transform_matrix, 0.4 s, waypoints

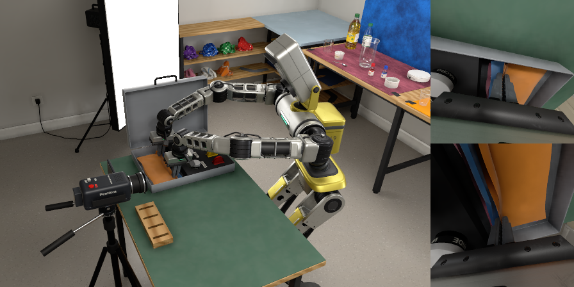R 626 -198 34, 14 -14 -98, 95 28 10, 4. L 574 -25 33, 15 -13 -98, 95 29 11, 3. Base. Camera 684 1430 1130, -16 -83 -54, -98 17 3
right matrix: -0.264 0.954 0.142 0.626 0.949 0.283 -0.139 -0.198 -0.173 0.098 -0.980 0.034; gripper: 0.004
left matrix: -0.267 0.951 0.153 0.574 0.948 0.288 -0.134 -0.025 -0.172 0.109 -0.979 0.033; gripper: 0.003
base: 0.000 0.000 0.000

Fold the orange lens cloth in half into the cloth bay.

right matrix: -0.264 0.954 0.142 0.625 0.949 0.283 -0.139 -0.199 -0.173 0.098 -0.980 0.035; gripper: 0.018
left matrix: -0.267 0.952 0.153 0.573 0.948 0.287 -0.135 -0.026 -0.172 0.109 -0.979 0.034; gripper: 0.017
